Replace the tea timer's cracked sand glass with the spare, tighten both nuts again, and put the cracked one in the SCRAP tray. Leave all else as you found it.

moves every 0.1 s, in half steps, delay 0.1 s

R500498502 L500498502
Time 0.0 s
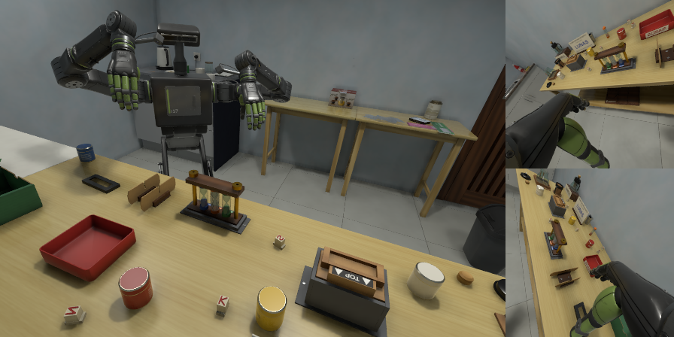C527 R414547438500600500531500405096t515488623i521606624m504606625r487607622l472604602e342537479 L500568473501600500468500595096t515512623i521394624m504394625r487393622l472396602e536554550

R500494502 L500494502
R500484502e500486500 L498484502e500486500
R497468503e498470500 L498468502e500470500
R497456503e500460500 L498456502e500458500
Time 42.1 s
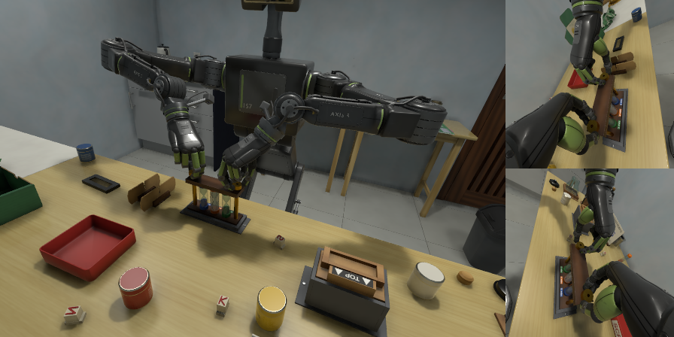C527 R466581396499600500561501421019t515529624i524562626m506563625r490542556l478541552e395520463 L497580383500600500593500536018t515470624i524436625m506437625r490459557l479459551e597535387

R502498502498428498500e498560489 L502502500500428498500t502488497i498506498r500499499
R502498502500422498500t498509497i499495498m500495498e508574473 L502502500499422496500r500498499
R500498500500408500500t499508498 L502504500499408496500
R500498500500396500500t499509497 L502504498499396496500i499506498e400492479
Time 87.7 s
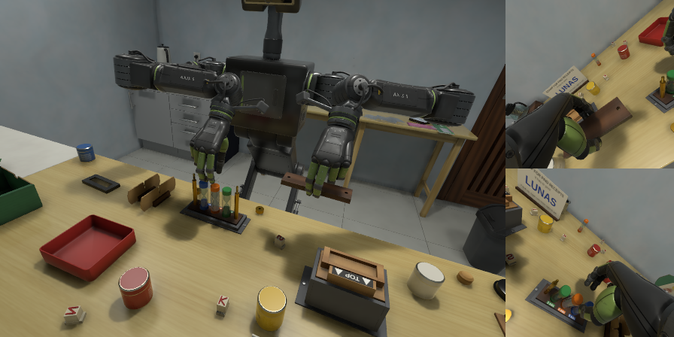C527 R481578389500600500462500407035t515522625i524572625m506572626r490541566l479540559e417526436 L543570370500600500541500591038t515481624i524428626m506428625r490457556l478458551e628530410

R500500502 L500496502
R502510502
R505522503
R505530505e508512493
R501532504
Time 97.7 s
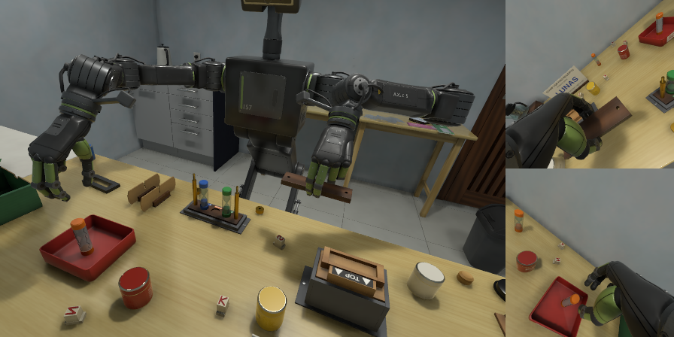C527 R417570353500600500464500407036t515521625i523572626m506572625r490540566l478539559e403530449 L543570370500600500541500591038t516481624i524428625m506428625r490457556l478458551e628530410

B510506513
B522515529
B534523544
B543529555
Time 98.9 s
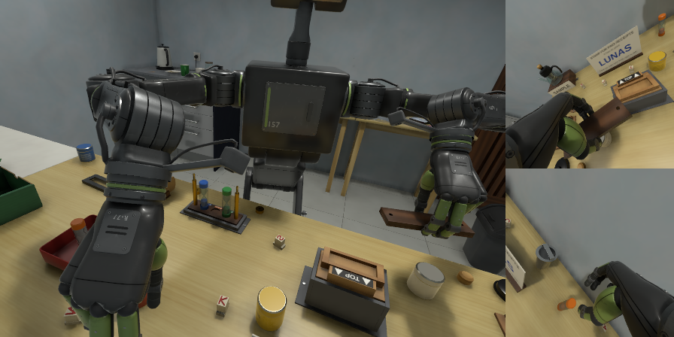C527 R475570291499600501493501400036t515521625i523572626m506572625r490540566l479539560e432530380 L591571344500600501513499599038t515481624i525428625m506428625r490457556l478458551e660530409

hold
hold
hold
hold
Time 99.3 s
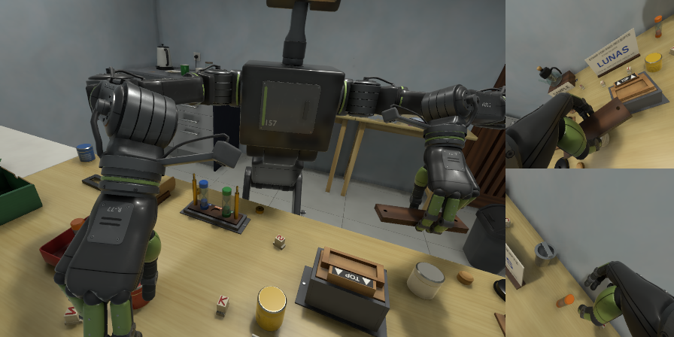C527 R474570293500600500493500400036t515521625i523571626m506572625r490540566l479539560e433530380 L589570345500600500513500599038t515481624i525428625m506428625r490457556l478458551e659530409

hold
hold
hold
R498514500
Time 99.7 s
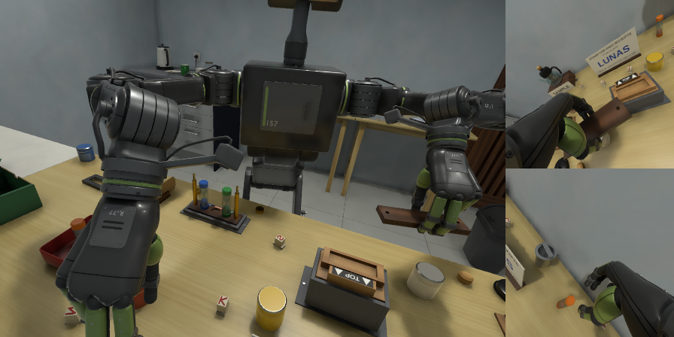C527 R474570292500600500493500400036t515521625i523571626m506572625r490540566l479539560e433530380 L590570345500600500513500599038t515481624i525428625m506428625r490457556l478458551e659530409

R498530500
R498542500
R496546501
R496538501
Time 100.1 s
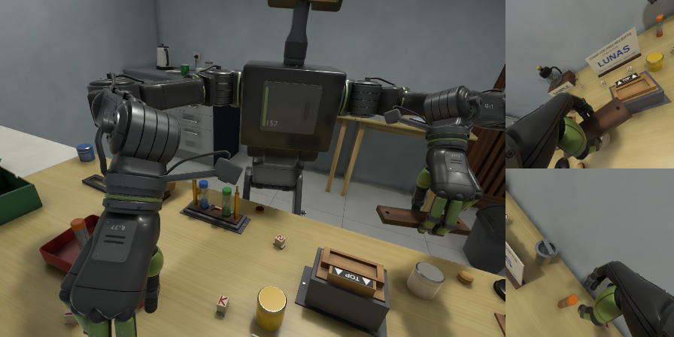C527 R474576292500600500493500400036t515521625i523571626m506572625r490540566l479539560e433533380 L590570345500600500513500599038t515481624i525428625m506428625r490457556l478458551e659530409

R498524502
R500510502
hold
hold
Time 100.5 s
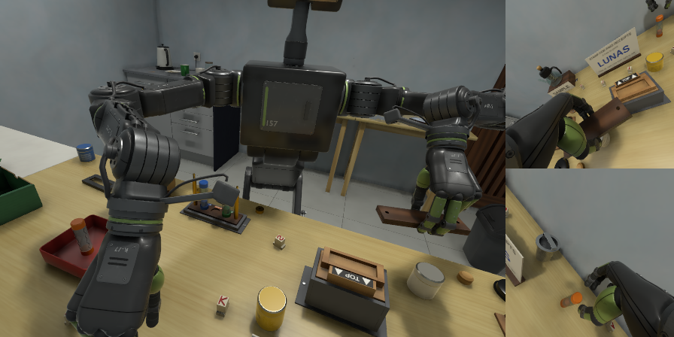C527 R473582292500600500493500400036t515521625i523571626m506572625r490540566l479539560e432536380 L590570345500600500513500599038t515481624i525428625m506428625r490457556l478458551e659530409

hold
hold
R504510501
R508522502
R508532502
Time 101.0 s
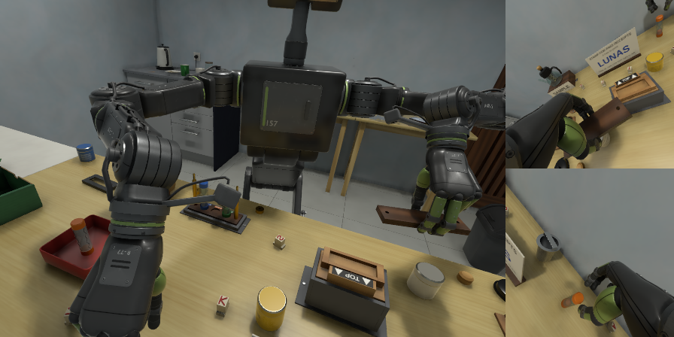C527 R474584292500600500493500400036t515521625i523571626m506572625r490540566l479539560e433537380 L590570345500600500513500599038t515481624i525428625m506428625r490457556l478458551e659530409

R503534503
R500530502
R500518502t500506500i500493500m501495500
R500508502
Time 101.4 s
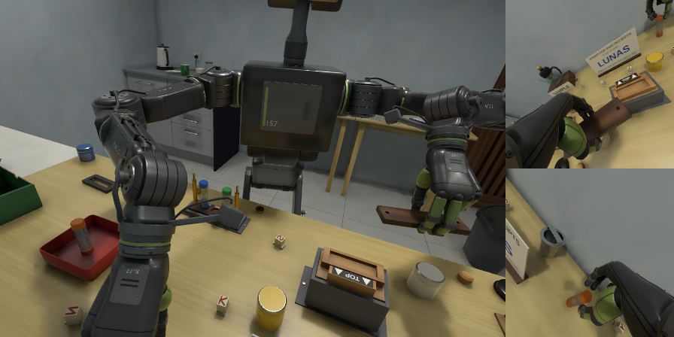C527 R475590292500600500493500400035t515522625i523571626m506572625r490540566l479539560e433540380 L590570345500600500513500599038t515481624i525428625m506428625r490457556l478458551e659530409

Rt500506500i500493500m500495500
Rt500505500i500493500m500495500
Rt500505500i500493500m500495500 Lt504468490
Rt500500499m500495500
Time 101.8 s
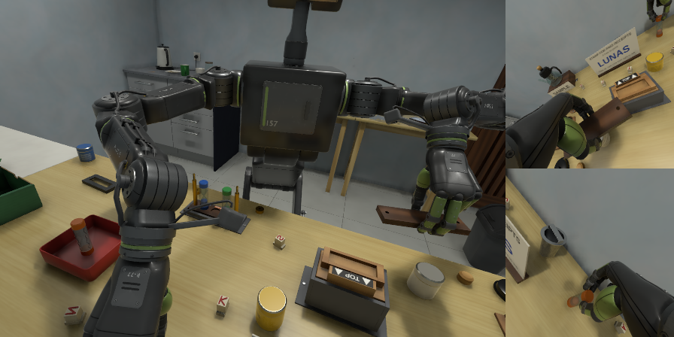C527 R475591292500600500493500400020t515528625i523562626m506565626r490540566l479539560e433541380 L590570345500600500513500599038t515481624i525428625m506428625r490457556l478458551e659530409

Rt500504499i500497499m500499499
Rt501510497i500496498m500498498r500501498l500500498
R500496502t501515496i499495498m500496498r500500497
R499486504l500500497
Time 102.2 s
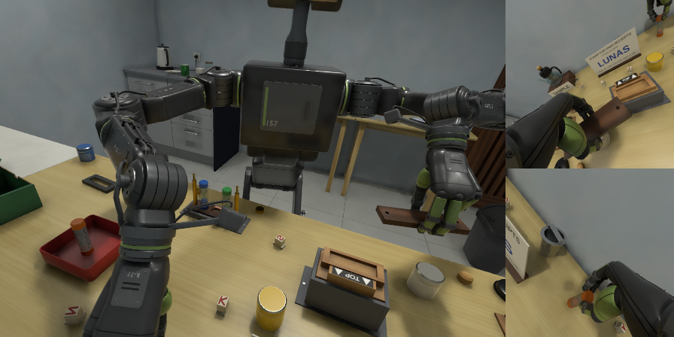C527 R475591292500600500493500400018t515529624i524560626m507564625r490540565l479539558e433541380 L590570345500600500513500599038t516481624i525428625m506428625r490457556l478458551e659530409

R499474504i499494498m499494498r500500497e498484502
R500470502t502511497r500500497l501501498e498478502
R500474502r500500497l501501498e500486500
R498486502r500500497l500501498
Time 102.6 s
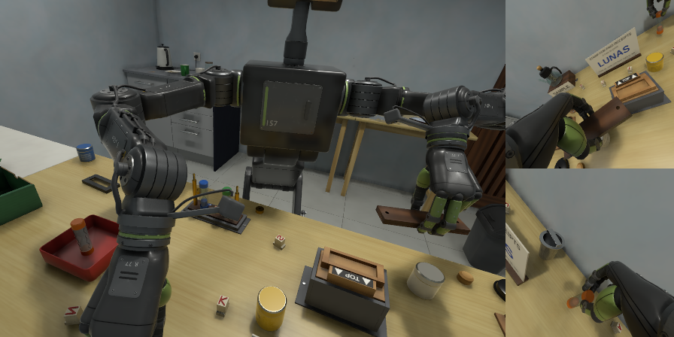C527 R475587292500600500493500400017t515530624i524559626m506564625r491540561l479540556e433538380 L590570345500600500513500599038t516481624i525428625m506428625r490457556l478458551e659530409

hold
Rr499501497l500500498
hold
R499494504l500501498
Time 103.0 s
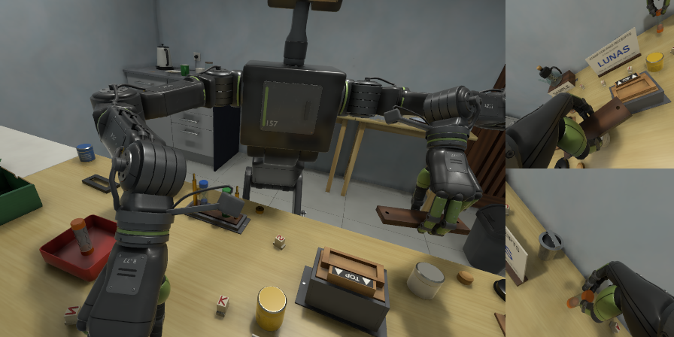C527 R475586292500600500493500400017t515530624i524559626m506564625r490541558l479541553e433538380 L590570345500600500513500599038t516481624i525428625m506428625r490457556l478458551e659530409

R499476504
R500452502r500501499
R500426502
R501408504
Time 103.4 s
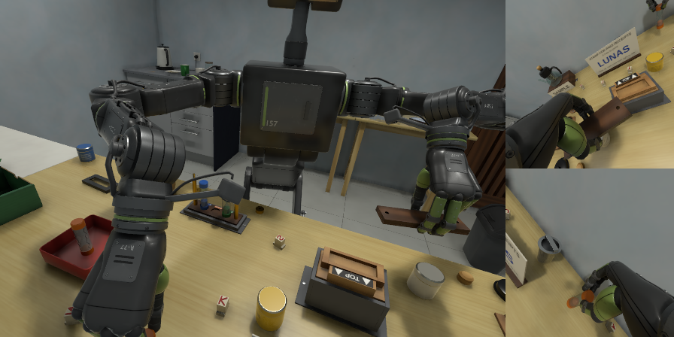C527 R475577292500600500493500400017t515530624i524559626m506564625r490541556l478542552e433534380 L590570345500600500513500599038t516481624i525428625m506428625r490457556l478458551e659530409

R509400514i498494498r500502499l500500499
R523406527e503452503
R541426548
R558446564
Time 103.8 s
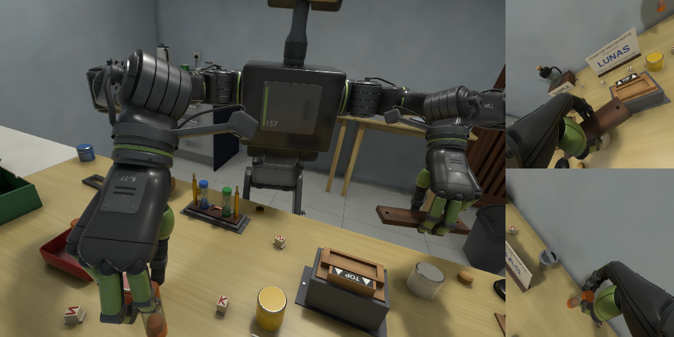C527 R478559296500600500493500400017t515530624i524560626m506564625r490543556l478542551e434527380 L590570345500600500513500599038t516481624i525428625m506428625r490457556l478458551e659530409

R568470576
R571484581
R573494581e511484496
R573496581500502500500
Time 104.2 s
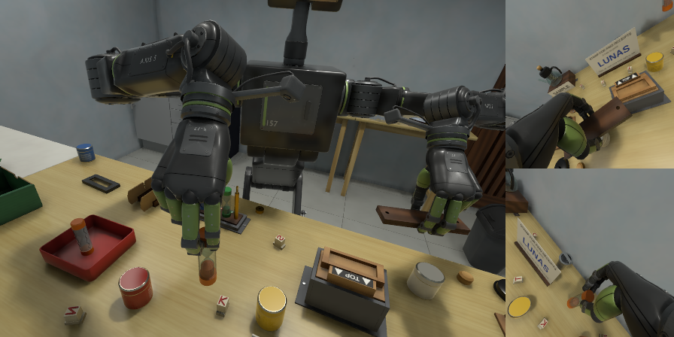C527 R495553314500600500493500400017t515530624i523560626m506564625r490543556l478542551e434521380 L590570345500600500513500599038t516481624i525428625m506428625r490457556l478458551e659530409

R574494583
R573492581
R575494581
R573494579
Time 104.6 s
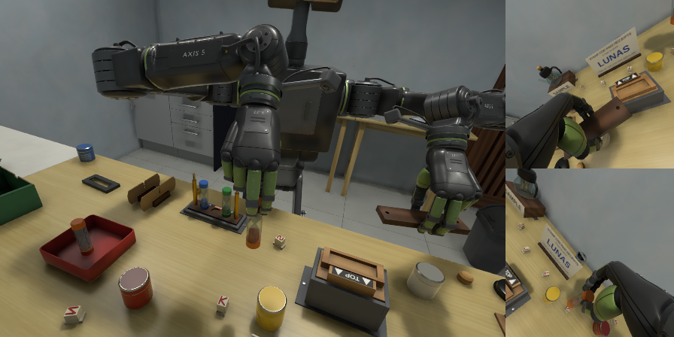C527 R510552329500600499492499400017t515530624i523560626m506564625r490543556l478542551e438519378 L590570345500600500513500599038t516481624i525428625m506428625r490457556l478458551e659530409

R564494573e551478482
R556494565e546478485
R541496550e539482490
R526498532e528494492
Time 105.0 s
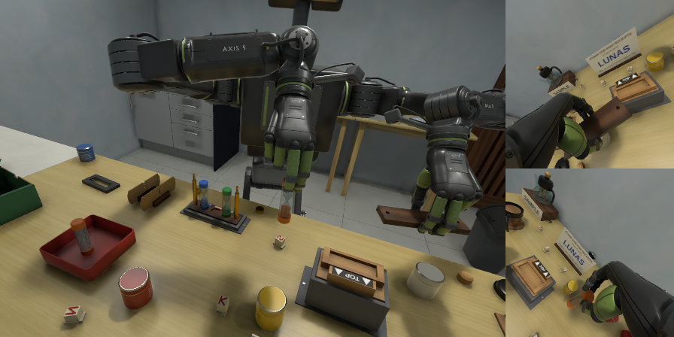C527 R524552344500600499492499400017t515530624i523560626m506564625r490543556l478542551e448515375 L590570345500600500513500599038t516481624i525428625m506428625r490457556l478458551e659530409

R511498515e517498496
Rt500511497
hold
hold
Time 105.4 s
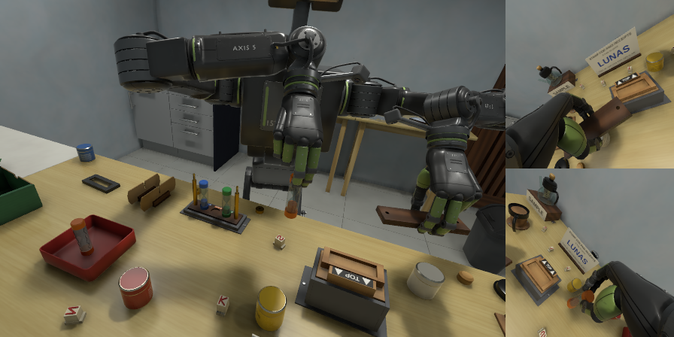C527 R526552346500600500492500400017t515530624i523560626m506564625r490543556l478542551e452513374 L590570345500600500513500599038t516481624i525428625m506428625r490457556l478458551e659530409

R497498503500502500500 B497498496
B487492484
B474485467
Lt502468490i497517496 B461479452
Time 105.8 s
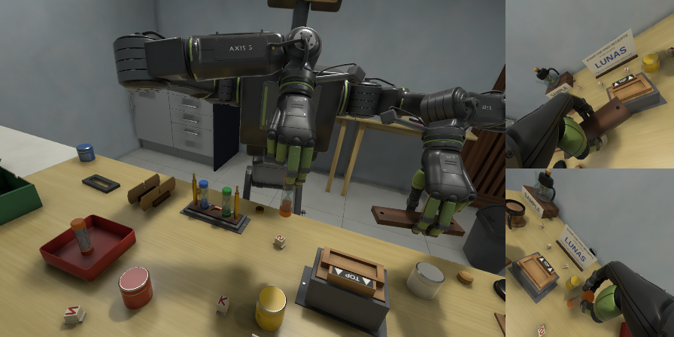C527 R522552349499600501488501401017t515530624i523559626m506564625r490543556l478542551e449513377 L585571346500600501516499599038t516481624i525428625m506428625r490457556l478458551e657530409

R491492514 B454475443
B451473439
B453474441
B460477450
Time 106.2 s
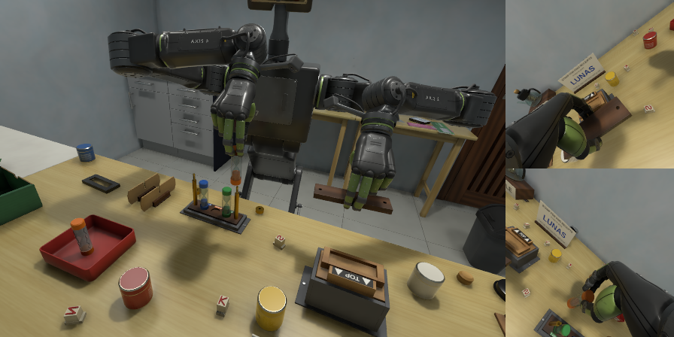C527 R494551376500600499471500404017t515530624i523559626m506564625r490543556l478542551e430513411 L556570361501600500533500594038t516481624i523428626m506428625r490457556l478458551e640530409

B471483463
B484491479
hold
hold
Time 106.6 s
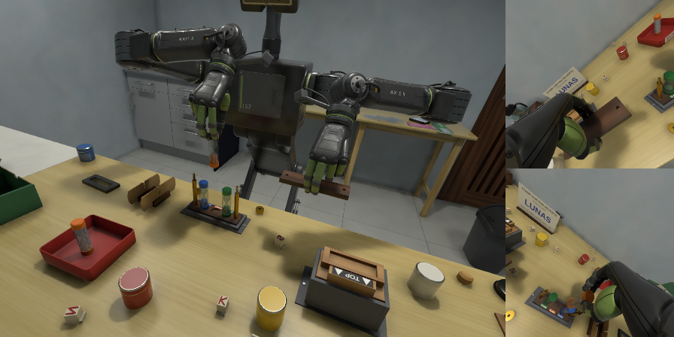C527 R481551392500600499462499407017t515530624i523559626m506564625r490543556l478542551e419513438 L542570371501600500542500591038t516481624i523428626m506428625r490457556l478458551e627530410

hold
hold
hold
hold
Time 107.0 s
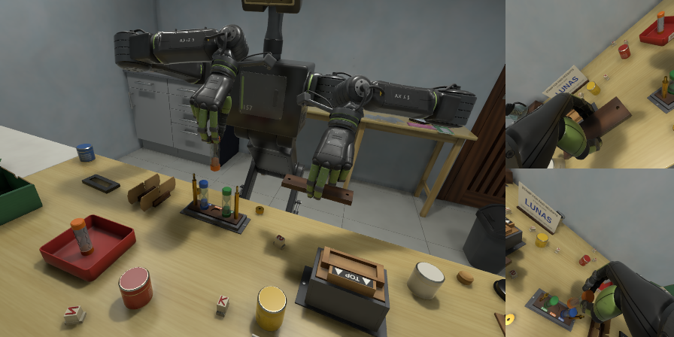C527 R482552389500600500462500407017t515530624i523559626m506564625r490543556l478542551e420513437 L543571369500600501541499591038t516481624i523428626m506428625r490457556l478458551e628530410

hold
hold
hold
hold
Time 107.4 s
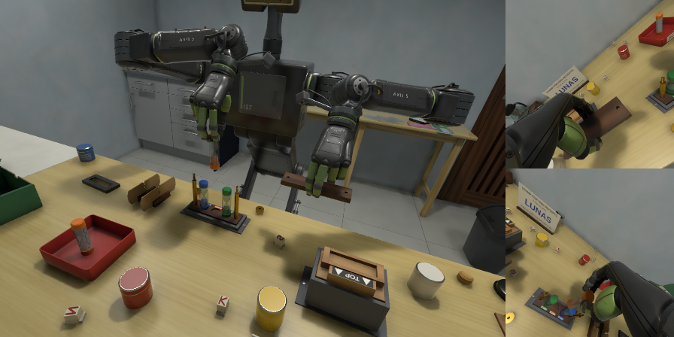C527 R482552389500600500462500407017t515530624i523559626m506564625r490543556l478542551e419513437 L543570369500600500542500591038t516481624i523428626m506428625r490457556l478458551e628530410

R499514504
R497532503
R498556502
R498574502
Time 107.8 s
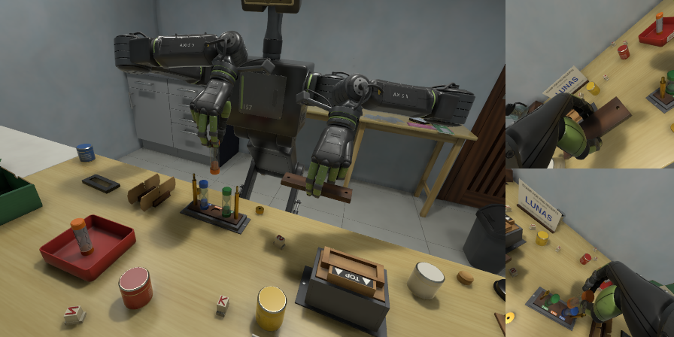C527 R482557389500600500462500407017t515530624i523559626m506564625r490543556l478542551e419515437 L543570369500600500542500591038t516481624i523428626m506428625r490457556l478458551e628530410

R500584502 Lt501468491i499517496
R500586502t502511497m501493497
R500576502e501538494
R500562502e501530496
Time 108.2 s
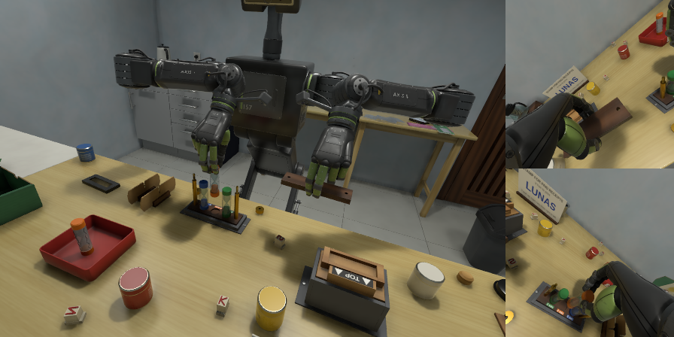C527 R482575389500600500462500407017t515530624i523559626m506564625r490543556l478542551e418525435 L543570369500600500542500591038t514481624i524428626m506428625r490457556l478458551e628530410

R500544502e503524497
R500528502
R499512504 Lt504468490i498515496
hold
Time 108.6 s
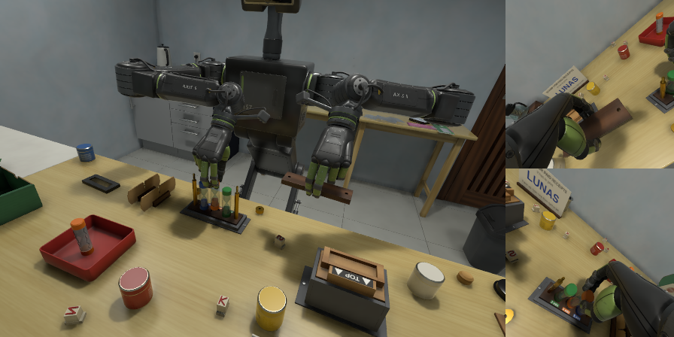C527 R482584389500600500462500407017t515530624i523559626m507564625r490543556l478542551e418531435 L543570369500600500542500591038t513481624i524428626m506428625r490457556l478458551e628530410

hold
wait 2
R498500502
R498504502 Lt505468490i498516496
R500508502
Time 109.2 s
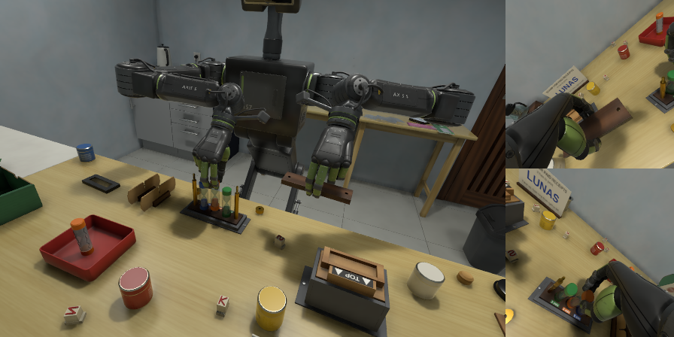C527 R482584389500600500462500407017t515530624i523559626m507564625r490543556l478542551e418531435 L543570369500600500542500591038t514481624i524428626m506428625r490457556l478458551e628530410

R500508502
R500508502
R499508504
R499510504
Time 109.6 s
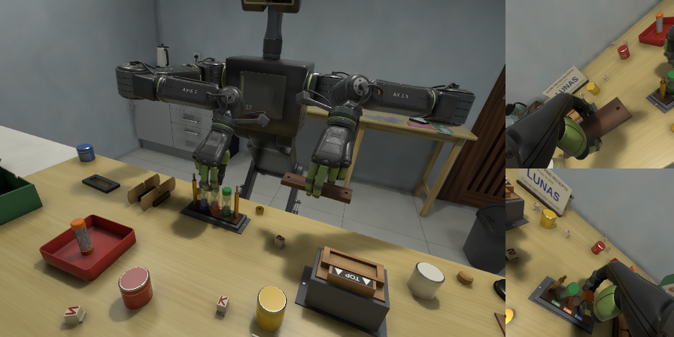C527 R482587389500600500462500407017t515530624i523559626m507564625r490543556l478542551e418533435 L543570369500600500542500591038t515481624i524428626m506428625r490457556l478458551e628530410

R500508502
R498504502
R497498503
hold
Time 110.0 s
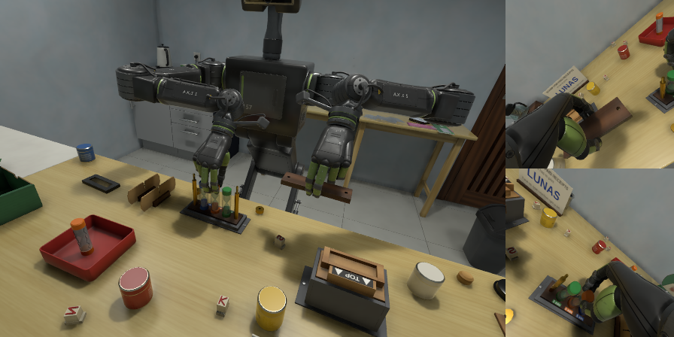C527 R482588389500600500462500407017t515530624i523559625m507564625r490543556l478542551e418533435 L543570369500600500542500591038t515481624i524428626m506428625r490457556l478458551e628530410

R500498502
hold
hold
hold
Rt501507499i499497499m500497499 Lt504469491i498516496m499514495
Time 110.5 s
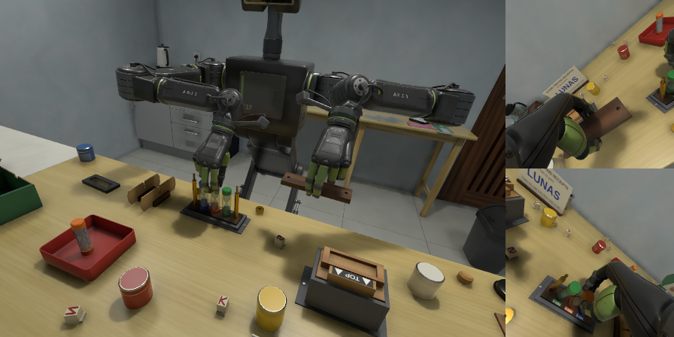C527 R482588389500600500462500407017t515529624i523559625m507564625r490543556l478542551e418533435 L543570369500600500542500591038t515481624i524428626m506428625r490457556l478458551e628530410

Rt500501500i500499500m500499500 Lt504472492i498514496m499513496
Rt500498500i500502500m500502500 Lt503473493i498514497m499512496
R498496502t500496500i500504500m500504500 Lt502474494i498513497
R498478502t500492500i500513500m500508500r500499502l500499501 Lt502475494m500511497
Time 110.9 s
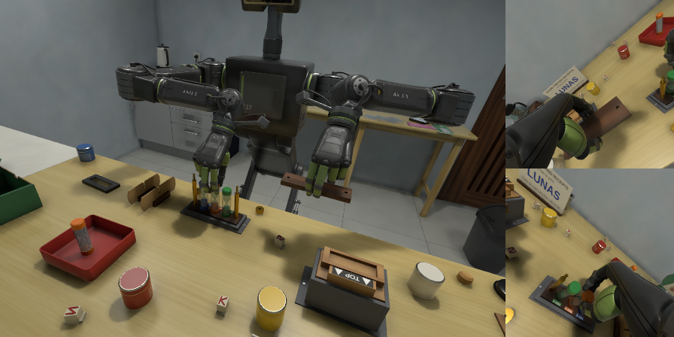C527 R482588389500600500462500407021t515527624i524560626m507565625r490543556l478542551e418533435 L543570369500600500542500591038t516481624i524428626m506428625r490457556l478458551e628530410

R497458503r500498504l500499504 Lt502476494
R490444516500494500500t500497500i500507500m499503500r500497505l500499503 Li499513497m500510497
R481440533500486500500r500499506l501499505
R464456552500476500500 Lt501477494
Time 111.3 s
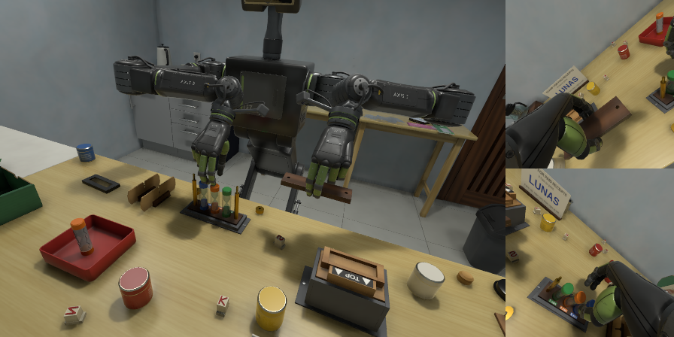C527 R481579391500600500465500406036t515521625i524572626m506572625r490540560l478540554e417530436 L543570369500600500542500591038t516481624i524427626m506428625r490457556l478458551e628530410

R455478566500468498500r500501503l500500503 L495496505i499512497
R450490571500464498500r500500502l500500502e425496584 L480498508t501477495
R452494572500464500500r500500502 L462500514
R455500566500464500500 L438502524
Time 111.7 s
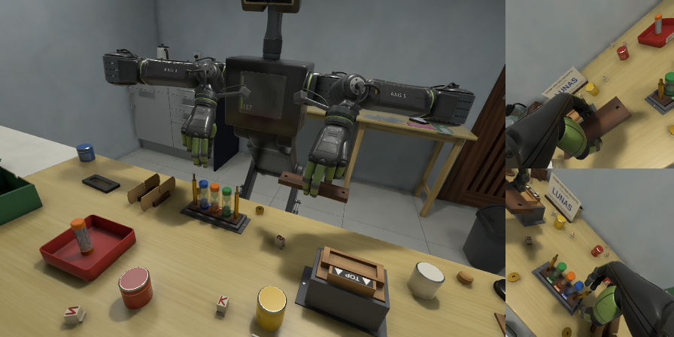C527 R472574404500600499488499401036t515521625i524572626m506572625r490541564l478540558e403527450 L540570370500600500541500591038t516481624i524428625m506428625r490457556l478458551e627530409

R461510559502464498500r500499501l501500501 L418502530500498498500
R470520545502464498500 L407502531
R479528530500464500500l500499501 L405502533e401482436
R488538520500464500500 L405502533498498500500e394480443
